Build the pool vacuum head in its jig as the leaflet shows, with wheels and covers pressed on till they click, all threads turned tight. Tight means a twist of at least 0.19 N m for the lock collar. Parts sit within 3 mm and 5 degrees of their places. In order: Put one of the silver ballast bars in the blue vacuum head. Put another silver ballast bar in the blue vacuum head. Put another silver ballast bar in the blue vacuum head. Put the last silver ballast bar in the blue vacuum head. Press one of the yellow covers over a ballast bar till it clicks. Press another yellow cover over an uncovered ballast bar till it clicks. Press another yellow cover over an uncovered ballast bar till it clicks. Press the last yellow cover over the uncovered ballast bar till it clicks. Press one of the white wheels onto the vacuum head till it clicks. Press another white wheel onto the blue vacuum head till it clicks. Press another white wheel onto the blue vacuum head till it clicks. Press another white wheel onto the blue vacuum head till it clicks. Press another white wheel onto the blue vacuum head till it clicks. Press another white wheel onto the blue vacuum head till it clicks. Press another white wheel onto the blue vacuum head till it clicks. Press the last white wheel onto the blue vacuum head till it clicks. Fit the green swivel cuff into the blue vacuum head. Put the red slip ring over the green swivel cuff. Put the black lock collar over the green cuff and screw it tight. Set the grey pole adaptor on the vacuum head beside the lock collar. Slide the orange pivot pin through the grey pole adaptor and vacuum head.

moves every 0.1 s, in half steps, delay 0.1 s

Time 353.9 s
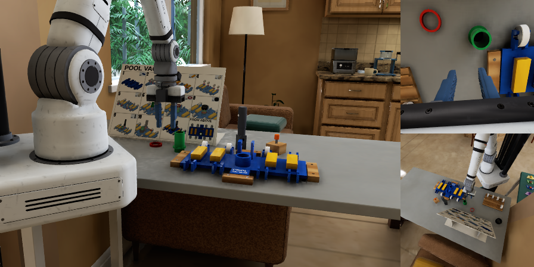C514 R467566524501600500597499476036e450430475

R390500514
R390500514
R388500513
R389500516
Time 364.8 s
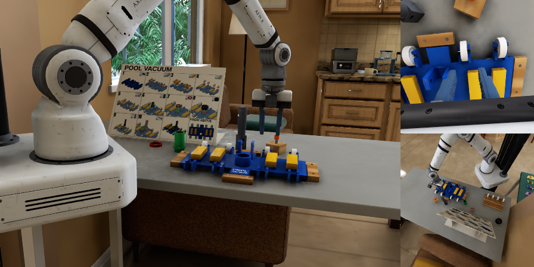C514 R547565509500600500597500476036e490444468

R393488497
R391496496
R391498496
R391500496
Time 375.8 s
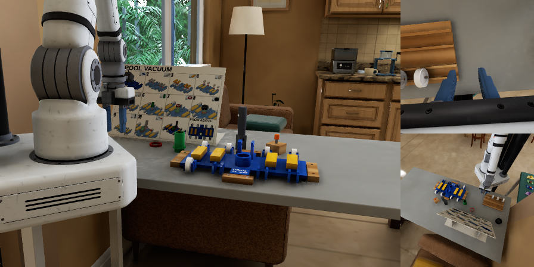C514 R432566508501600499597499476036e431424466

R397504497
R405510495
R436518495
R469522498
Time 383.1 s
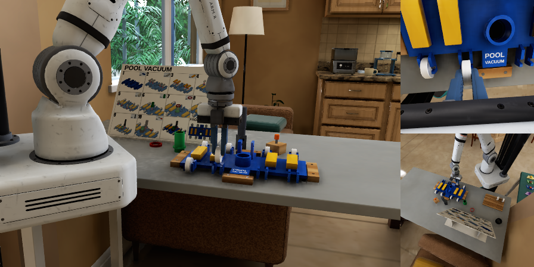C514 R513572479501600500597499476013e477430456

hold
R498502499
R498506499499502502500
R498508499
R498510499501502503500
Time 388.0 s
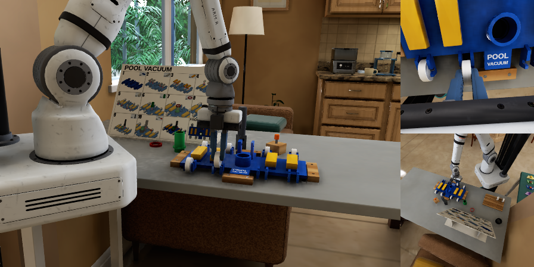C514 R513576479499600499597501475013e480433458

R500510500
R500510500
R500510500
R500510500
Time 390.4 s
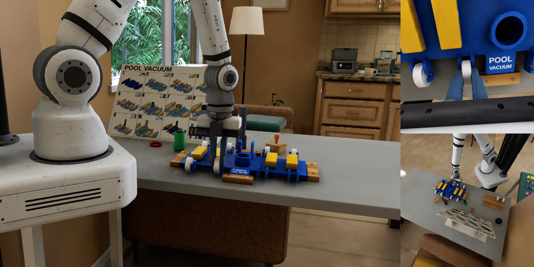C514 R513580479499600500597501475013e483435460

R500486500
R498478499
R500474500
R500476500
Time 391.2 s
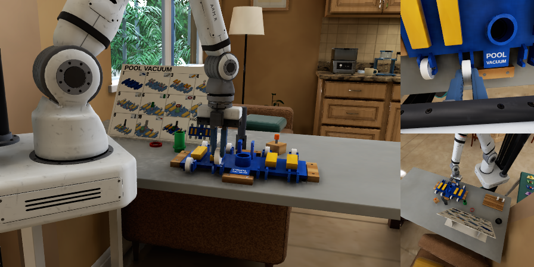C514 R513574479499600500597501475013e478431456

hold
R500504500
R500508500
R500510500
R500510500
R500510500
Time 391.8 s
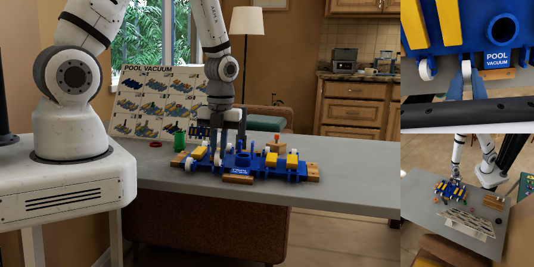C514 R513575479499600499597501475013e479432457

R500512500
R500512500
R500512500
R500510500
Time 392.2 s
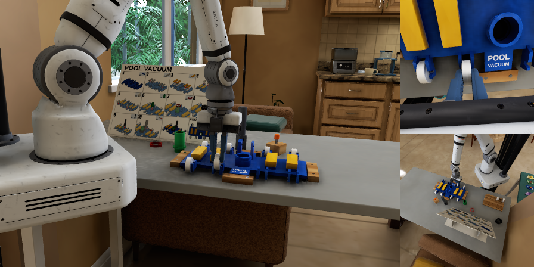C514 R513578479499600499597501475013e481434459

R500510500
R498510499
R498512499
R500512500
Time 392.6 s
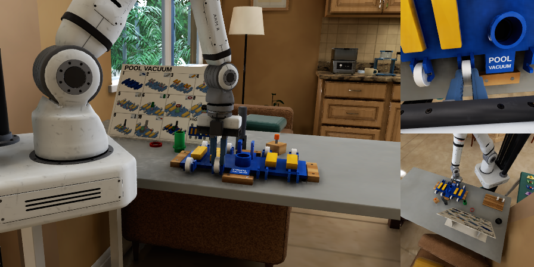C514 R513580479499600500597501475013e483435460

R500512500
R500518500
R500522500
R500528500
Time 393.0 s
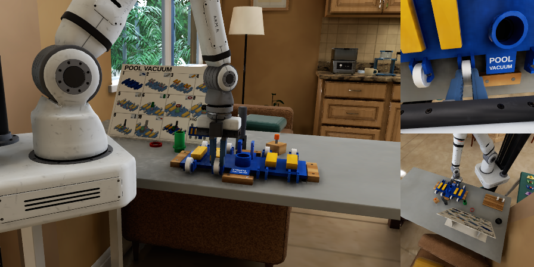C514 R512580479500600500597500475013e483435460

R502500501
hold
hold
hold
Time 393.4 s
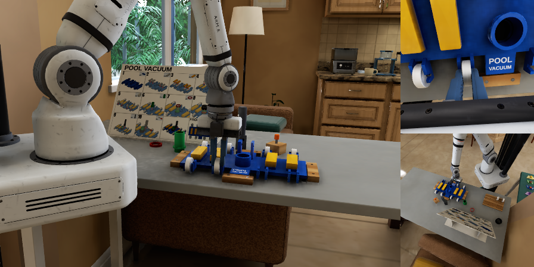C514 R513580479500600500597500475013e483435460

hold
hold
R498498499
hold
hold
R500498500
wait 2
R500494500
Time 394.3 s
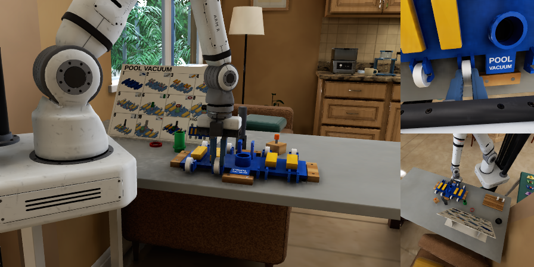C514 R513580479499600500597501475013e483435460

R500486500
R498478499
R498474499
R500476500
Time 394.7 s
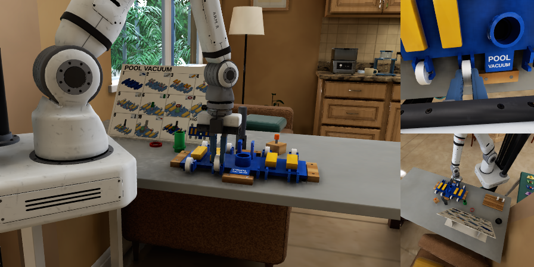C514 R512577479499600500597500475013e480433458

R500482500
R502490501
R500496500
hold
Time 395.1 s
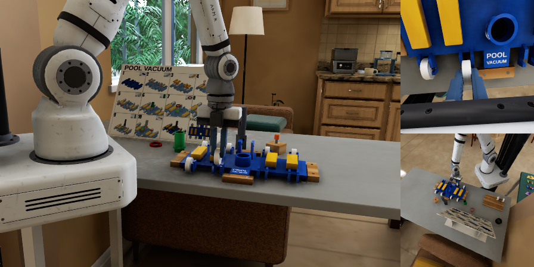C514 R513573479499600500597501475013e478431456

hold
R500502500
R500506500
R500510500
R500510500
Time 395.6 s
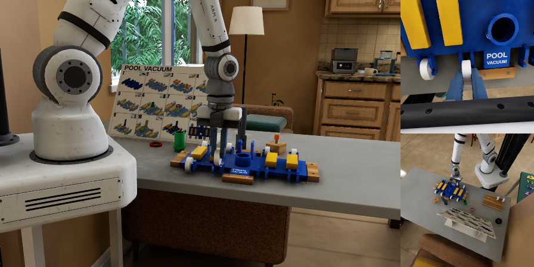C514 R513575479499600499597501475013e479432457

R500510500
R500512500
R500512500
R500512500
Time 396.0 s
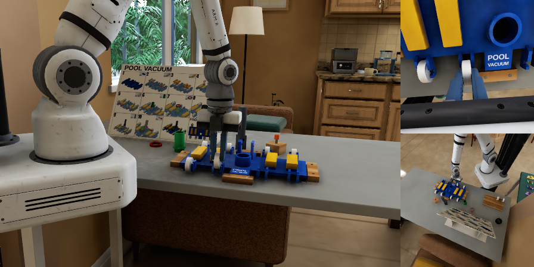C514 R513577479499600499597501475013e481433458

R500510500
R500510500
R498510499
R498512499
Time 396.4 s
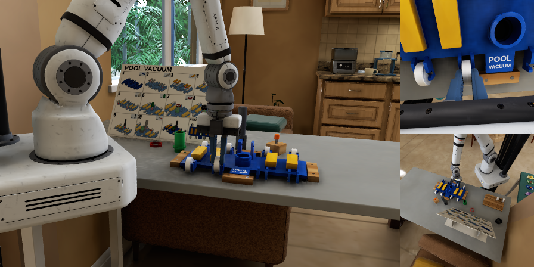C514 R512580479499600500597501475013e482435459

R500512500
R500512500
R500516500
R500520500
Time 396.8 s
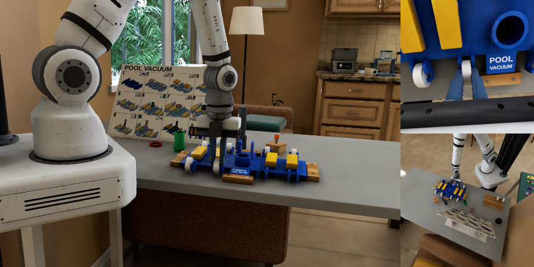C514 R512580479500600500597500475013e483435460

R500526500
R500530500
R502502501
hold
hold
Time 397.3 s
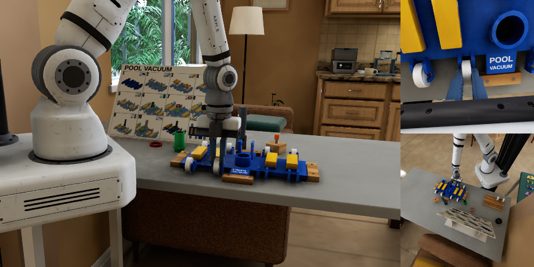C514 R512580479499600500597500475013e483435460

hold
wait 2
R498500499
R498498499
hold
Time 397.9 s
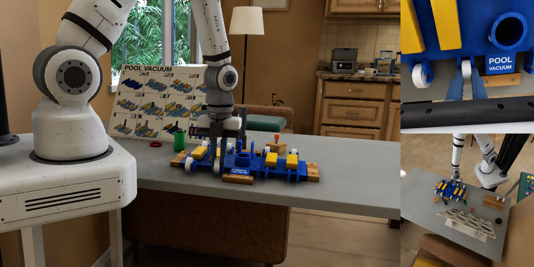C514 R513580479500600500597500475013e483435460

hold
R500498500
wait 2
R500492500
R500486500
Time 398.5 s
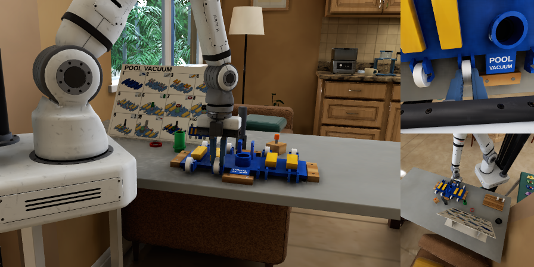C514 R512580479499600500597501475013e483435460

R498478499
R498474499
R500474500
R500482500
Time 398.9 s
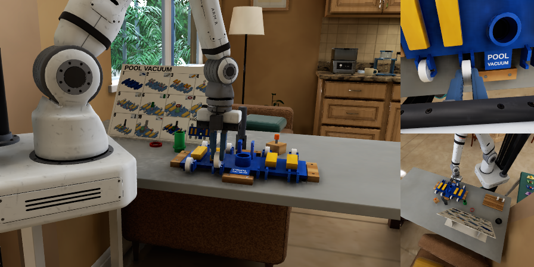C514 R512575479499600500597500475013e480433458

R500490500
hold
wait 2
R500502500
R502506501
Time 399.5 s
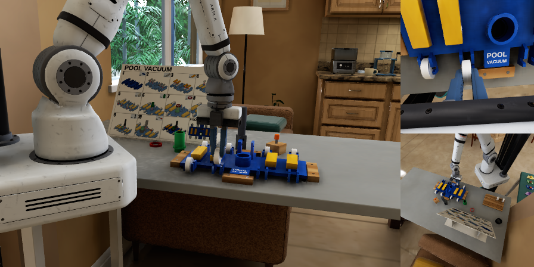C514 R512573479499600500597501475013e478431456

R502510501
R500510500
R500510500
R500510500
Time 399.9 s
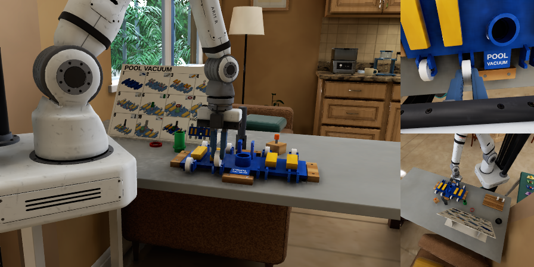C514 R513575479499600499597501475013e480433458

R500512500
R500512500
R500510500
R500510500
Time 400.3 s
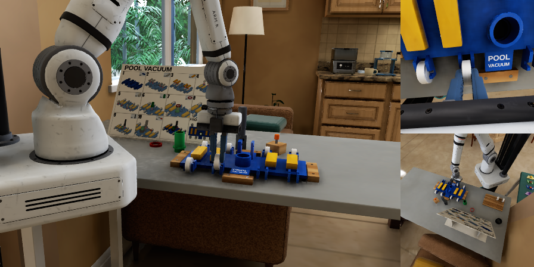C514 R513578479499600499597501475013e481434459

R500510500
R498510499
R500508500
R500504500
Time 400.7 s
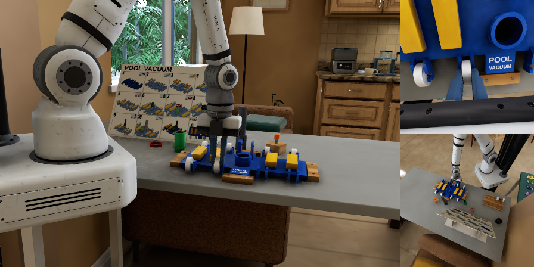C514 R512580479499600499597501475013e483435460

hold
hold
R500500500502500501510
R500500500502500501505
R500500500500500500500
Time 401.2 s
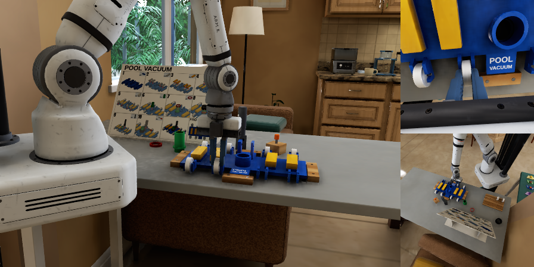C514 R512580479499600500597501475013e483435460

hold
hold
hold
R500498500500500500482
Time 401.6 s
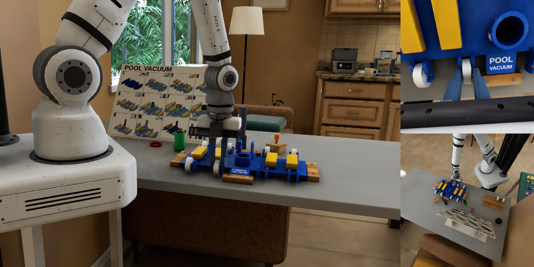C514 R512580479499600500597501475018e483435460

hold
hold
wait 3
R501502498
R501506498
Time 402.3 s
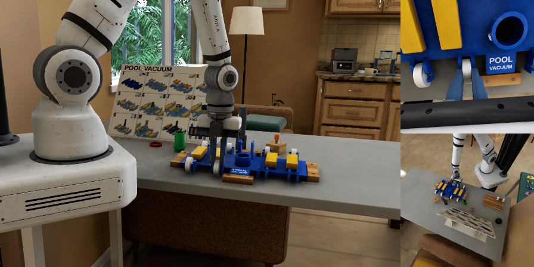C514 R513580479499600500597501475013e483435460

R501508498
R501514498
R501518498
R502500501
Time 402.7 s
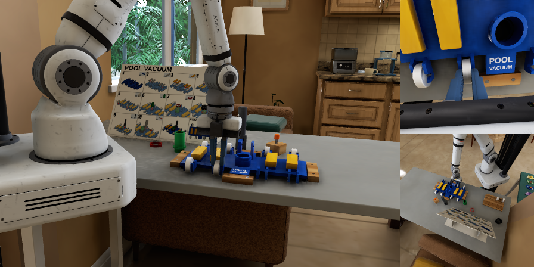C514 R513580479499600500597501475013e483435460

R501500498
hold
hold
hold
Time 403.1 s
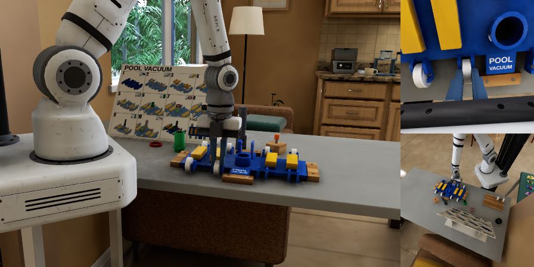C514 R513580479499600500597501475013e483435460

hold
R501498498
hold
R501496498
hold
hold
R500500500
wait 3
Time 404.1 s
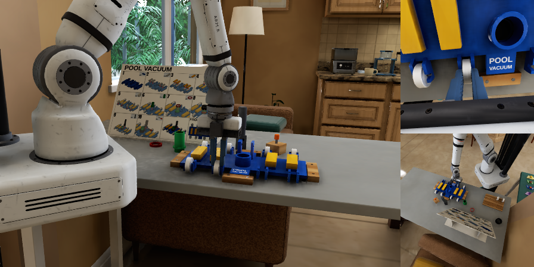C514 R513580479499600500597501475013e483435460

R500500500500500500510
hold
hold
hold
hold
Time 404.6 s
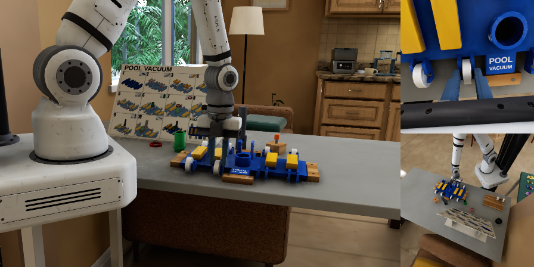C514 R513580479499600500597501475023e483435460

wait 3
R495476501
R483452509500500500513
R455444525
R428452543
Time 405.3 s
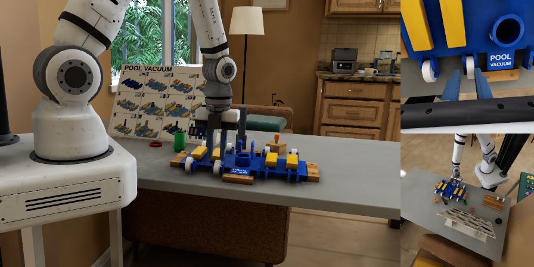C514 R510574480499600500597501475026e479432458

R410468554
R401484553
R398492551
R396496550
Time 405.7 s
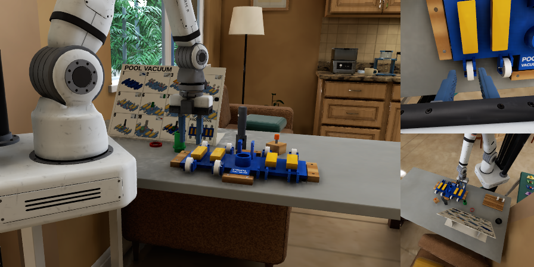C514 R491568491500600500597500475036e464426459

R394496546
R393498544
R391498540
R390496537
